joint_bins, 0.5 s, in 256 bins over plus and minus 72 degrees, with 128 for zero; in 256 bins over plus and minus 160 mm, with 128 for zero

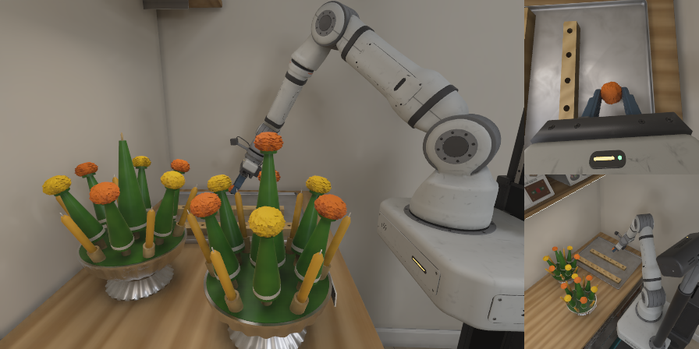R joints 42 44 104 67 24 -107, 571 -351 858, 52 4 -85, 8 -100 0, 37. Torso joints 506. Base. Camera 441 547 1156, 3 -96 -26, -100 -4 0

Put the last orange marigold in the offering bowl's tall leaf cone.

111 109 138 111 123 163 80 128 128 128 128
